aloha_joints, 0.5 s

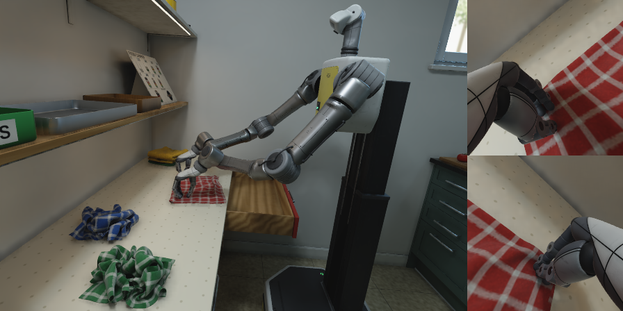R joints 39 24 -48 62 23 -41 36, 769 -197 817, 5 1 -100, 98 19 6, 0, tips 19 51 133, 25 56 136, 5 42 131, -12 52 132. L joints 34 11 -49 68 -1 -60 61, 703 50 817, 4 0 -100, -100 -3 -4, 15, tips 16 -35 134, 25 -66 136, 7 -66 135, -11 -67 131. Torso joints 865. Base. Camera 472 1138 1313, 2 -97 -26, -100 -4 7
[0.598, 0.185, -0.863, 1.191, -0.015, -1.046, 1.069, 0.14, 0.016, -0.035, 0.134, 0.025, -0.066, 0.136, 0.007, -0.066, 0.135, -0.011, -0.067, 0.131, 0.673, 0.425, -0.836, 1.074, 0.405, -0.709, 0.623, 0.00, 0.019, 0.051, 0.133, 0.025, 0.056, 0.136, 0.005, 0.042, 0.131, -0.012, 0.052, 0.132, 0.865, 0.000, 0.000, 0.000]

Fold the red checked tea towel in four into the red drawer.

[0.613, 0.180, -0.860, 1.157, -0.006, -1.027, 1.065, 0.14, 0.016, -0.035, 0.134, 0.025, -0.066, 0.136, 0.007, -0.066, 0.135, -0.011, -0.067, 0.131, 0.699, 0.407, -0.842, 1.018, 0.427, -0.689, 0.605, 0.00, 0.023, 0.084, 0.114, 0.019, 0.030, 0.124, 0.005, 0.039, 0.128, -0.012, 0.052, 0.132, 0.865, 0.000, 0.000, 0.000]
